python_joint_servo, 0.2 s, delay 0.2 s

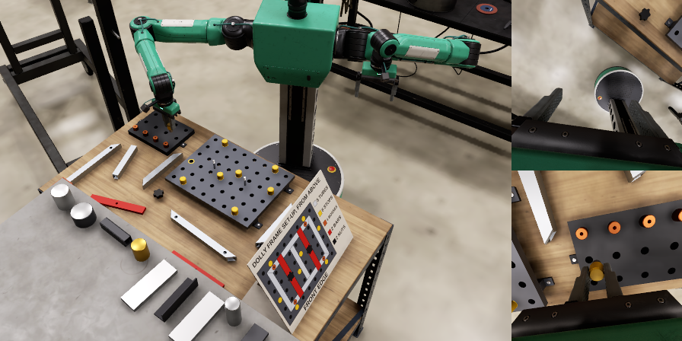R joints 63 87 -67 122 -93 87 -121, 424 -453 90, 0 0 -100, -41 -91 0, 23. L joints 126 72 -92 126 -61 109 -121, 382 333 332, 0 0 -100, 0 -100 0, 110. Torso joints 616. Base. Camera 1780 252 1411, -66 -17 -74, -22 97 -3
right.servo_j([1.103, 1.524, -1.169, 2.136, -1.622, 1.523, -2.115])
right.gripper.move(0.023)
left.servo_j([2.202, 1.252, -1.598, 2.203, -1.058, 1.896, -2.106])
left.gripper.move(0.110)
torso.move(0.616)
base.move(0.000, 0.000, 0.000)

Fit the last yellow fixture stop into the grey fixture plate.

right.servo_j([1.210, 1.243, -1.216, 2.025, -1.675, 1.625, -1.966])
right.gripper.move(0.000)
left.servo_j([2.203, 1.253, -1.597, 2.204, -1.057, 1.897, -2.105])
